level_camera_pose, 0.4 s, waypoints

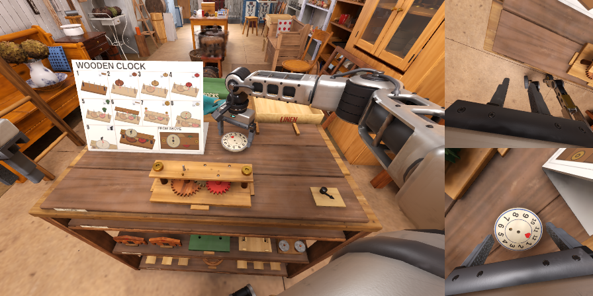R 45 411 466, 0 100 0, -84 0 54, 109. L -395 276 196, 0 100 0, 100 0 9, 40. Base. Head -23 45. Camera 466, 0 71 71, 100 0 0
R511603366500600500416500554109 L401569299500600500600500509040 B500500500 E500500

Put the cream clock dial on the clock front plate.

R511606366500600500416500554109 E501500
